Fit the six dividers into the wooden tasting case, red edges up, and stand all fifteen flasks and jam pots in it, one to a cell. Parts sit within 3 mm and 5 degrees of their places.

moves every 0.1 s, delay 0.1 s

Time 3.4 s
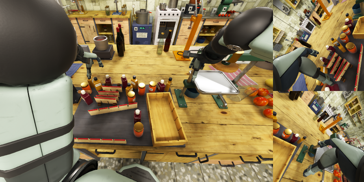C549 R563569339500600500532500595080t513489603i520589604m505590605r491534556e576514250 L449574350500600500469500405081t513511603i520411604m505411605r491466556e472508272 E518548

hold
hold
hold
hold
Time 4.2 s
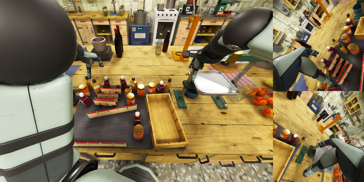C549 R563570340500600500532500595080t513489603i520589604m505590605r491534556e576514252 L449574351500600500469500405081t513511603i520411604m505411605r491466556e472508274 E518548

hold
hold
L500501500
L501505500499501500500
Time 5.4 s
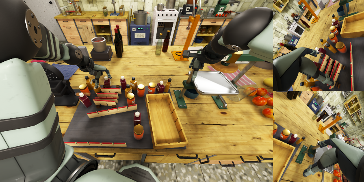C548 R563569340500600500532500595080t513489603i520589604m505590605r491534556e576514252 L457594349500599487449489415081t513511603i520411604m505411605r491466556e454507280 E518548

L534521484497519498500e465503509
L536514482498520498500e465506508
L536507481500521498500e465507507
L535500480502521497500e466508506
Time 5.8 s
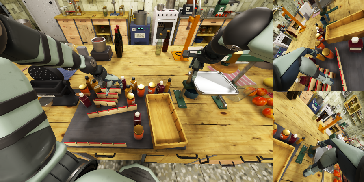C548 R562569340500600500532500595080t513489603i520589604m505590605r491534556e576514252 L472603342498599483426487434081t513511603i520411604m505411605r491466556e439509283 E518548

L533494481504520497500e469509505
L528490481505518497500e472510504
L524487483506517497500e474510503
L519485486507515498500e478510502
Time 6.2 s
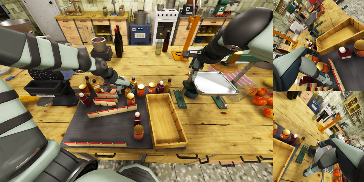C548 R562569340500600500532500595080t513489603i520589604m505590605r491534556e576514252 L487599334498600491408495461081t513511603i520411604m505411605r491466556e426513284 E518548

L514486488506512498500e482509502
L510488491505509498500e486507502
L507491494503506499500e491505502
L504495496502503499500e496503502
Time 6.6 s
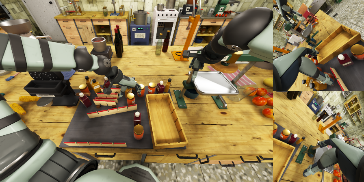C548 R563569340500600500532500595080t513489603i520589604m505590605r491534556e576514252 L492594331500600499403500474081t513511603i520411604m505411605r491466556e419516284 E518548

Le499501501
L500499498500500500500
hold
hold
hold
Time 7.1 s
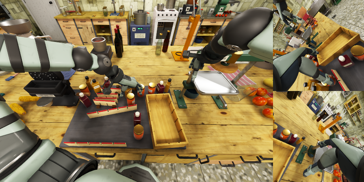C548 R563569340500600500532500595080t513489603i520589604m505590605r491534556e576514252 L492594330500600500403500475081t513511603i520411604m505411605r491466556e419516284 E518548

hold
L501499498
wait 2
R499500499i500499501 L499500498i500501501
R493503498500499501500t500503501i500494501m500496500 L496501498500503500500t500497501i500506501m500504500
R485508498501497501500t500507501i500490501m500493500 L492504499499507500500t500493501i500510501m500507500
R475515498501495502500t500510501i500489500m500490500 L486508499498511500500t500490501i500511500m500510500
R465520499501494503500t500511500m500489500 L481512499497514500500t500489500m500511500
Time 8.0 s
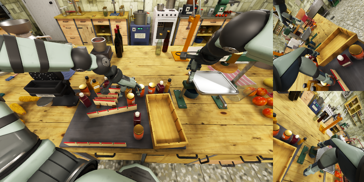C548 R558572340499600501529500596076t513494604i520580607m505585605r491534556e576515253 L489595330500600499402500482076t513506604i520420607m505415605r491466556e417518285 E518548

R459523499502493504500t500511500i500494499m500489500 L477513500496516501500t500489500i500506499m500511500
R456525498502492504500t500511500i500493500m500489500 L476514500497518501500t500489500i500507500m500511500
R457525498502493504500t500511500i500490500m500489500 L476514499497518500500t500489500i500510500m500511500
R457526498502493504500t500512500i500489500m500488500 L477514499496518500500t500488500i500511500m500512500
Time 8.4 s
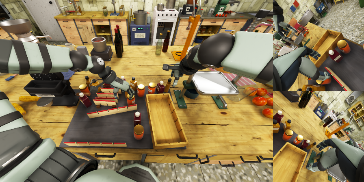C548 R537584340493600503518498598048t513509605i520570605m505569605r491534556e573518259 L478602330498600493401499511048t513491605i520430605m505431605r491466556e415521289 E518548

R457526497502492504500t500511500i500489500m500488500 L477514499496518501500t500489500i500511500m500512500
R458527498502492504500t500510500i500489500m500488500 L477514499497518501500t500490500i500511500m500512500
R459527498502492505500t500510500m500495500e488516522 L477514499497518501500t500490500m500505500
R459527498502492505500t500503500i500495500m500495500e486518522 L476514499497518501500t500497500i500505500m500505500
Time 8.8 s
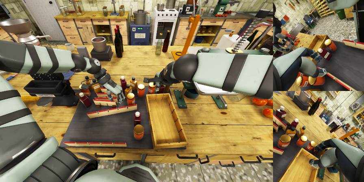C548 R520595340488599504507497600025t513520605i520558605m505557605r491534556e567522267 L469608330495599489406499535025t513480605i520442605m505443605r491466556e418524294 E518548

R459528498502493504500t500504500i500496500m500497500e482518522 L477514499497518501500t500496500i500504500m500503500
R459529498502493504500t500503499i500498499m500497499 L477514499496518501500t500497499m500503499r500500499
R459529498502493504500t501516495i499491498m500492497r500500498 L477514499496518501500t501484495i499508498m500508497r500500498
R460530498502493504500t500501500i500499500m500499500r501500500 L477515499497518501500t500499500i500501500m500501500r501500500
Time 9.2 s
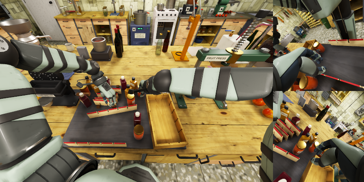C548 R502608340481598505496494600015t513525604i520553605m505553605r491534556e558530276 L458615330491599486419501559016t513475604i520447605m505447605r491466555e425525300 E518548

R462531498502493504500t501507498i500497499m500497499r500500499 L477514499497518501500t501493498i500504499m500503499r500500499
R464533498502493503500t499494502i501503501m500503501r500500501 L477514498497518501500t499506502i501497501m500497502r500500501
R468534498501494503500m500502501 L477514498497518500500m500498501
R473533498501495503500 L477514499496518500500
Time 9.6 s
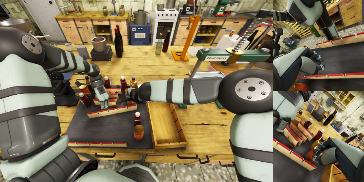C548 R485622340477597505486491599008t513530603i520551605m505551604r492534555e548541283 L447621330485598484438503579009t513470603i520450605m505449605r492466555e436528306 E518548

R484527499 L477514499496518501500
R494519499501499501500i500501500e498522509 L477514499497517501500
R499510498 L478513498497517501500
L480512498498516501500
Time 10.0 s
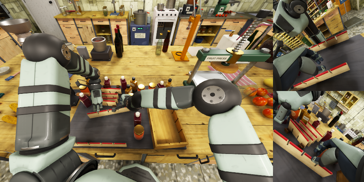C549 R478633340474596505483490598013t512526604i520552605m505552605r492534555e546550287 L437628330481597483461508592014t512474604i520448605m505448605r492466556e447534312 E518548

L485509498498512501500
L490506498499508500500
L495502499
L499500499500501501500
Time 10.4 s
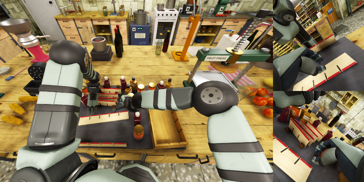C549 R478633340474596505483490598014t512526604i520553605m505552605r492534555e546550287 L430632330477596484477510597014t512474604i520448605m505448605r492466556e453538315 E518548

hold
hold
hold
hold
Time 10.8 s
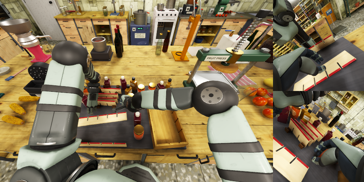C549 R478633340474596505483490598014t512526604i520553605m505552605r492534555e546549287 L430632330476596484477510597014t512474604i520448605m505448605r492466556e453538315 E518548

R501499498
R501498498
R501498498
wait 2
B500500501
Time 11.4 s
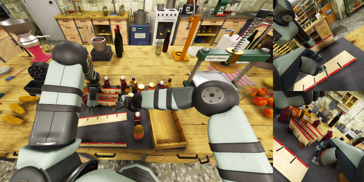C549 R478633340474596505483490598014t512526604i520553605m505552605r492534555e546549287 L430632330476596484477510597014t512474604i520448605m505448605r492466556e453538315 E518548

B498501510
B495502526
B491504544
B488505556
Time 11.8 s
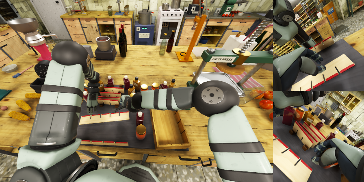C549 R478633340474596505483490598014t512526604i520553605m505552605r492534555e545549286 L430632330476596484477510597014t512474604i520448605m505448605r492466556e452538314 E518548

B487505562
B488505561
L503499499500500500500 B489505554
B492503540
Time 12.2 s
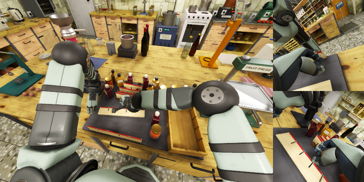C548 R479633340474596505483490598014t512526604i520553605m505552605r492534555e548549286 L431632330477596484477510597014t512474604i520448605m505448605r492466556e456538316 E518548

L502499499 B495502523
hold
hold
hold
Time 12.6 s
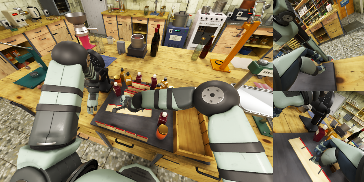C548 R479633340474596505483490598014t512526604i520553605m505552605r492534555e547549287 L431632330477596484477510597014t512474604i520448605m505448605r492466556e453538315 E518548

hold
hold
R500499498
Rt500497501i500504501m500498498
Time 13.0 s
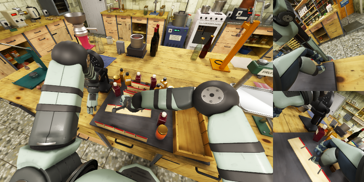C548 R479633340474596505483490598014t512526604i520553605m505552605r492534555e546549287 L430632330477596484477511597014t512474604i520448605m505448605r492466556e453538315 E518548

Rt500486502i498516502m499489489
Rt500474501i497527501m499485474
Rt500468499i494530498m500487465
Rt500475497i495522496m501495470
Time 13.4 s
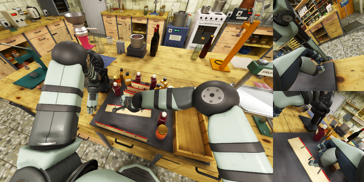C549 R479633340474596505483490598048t512498606i516583606m504536574r492534555e546549287 L430632330477596484477511597014t512474604i520448605m505448605r492466556e453538315 E518548

Rt501486497i496511497m501499485
Rm501499495
Ri499502499m500500497
hold
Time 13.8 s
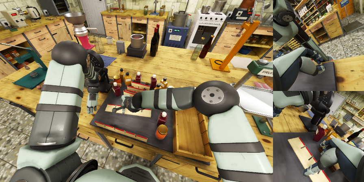C549 R479633340474596505483490598060t513490603i513588604m505536564r492534555e546549287 L430632330477596484477511597014t512474604i520448605m505448605r492466556e453538315 E518548

R502500499500501499500t500507501i500497501
R506501499499503498500t500509499i500493501
R512504499499506496500t500508498i500491498
R518507499498508494500t500506495e500506502
